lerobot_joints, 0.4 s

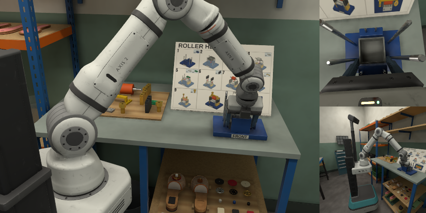R joints 42 35 101 37 37 -89, 553 -341 50, 40 13 -91, 30 -95 0, 80. Torso joints 417. Base. Camera -446 -480 547, 83 38 -41, 42 -91 1
{"j1.pos": 42.5, "j2.pos": 35.3, "j3.pos": 100.7, "j4.pos": 37.4, "j5.pos": 36.9, "j6.pos": -89.3, "grip.pos": 72, "t1.pos": 417.3, "forward.pos": 0.0, "left.pos": 0.0, "turn_left.pos": 0.0}

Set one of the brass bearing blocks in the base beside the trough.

{"j1.pos": 43.4, "j2.pos": 29.9, "j3.pos": 99.8, "j4.pos": 33.0, "j5.pos": 42.5, "j6.pos": -84.3, "grip.pos": 72, "t1.pos": 417.3, "forward.pos": 0.1, "left.pos": 0.0, "turn_left.pos": 0.0}
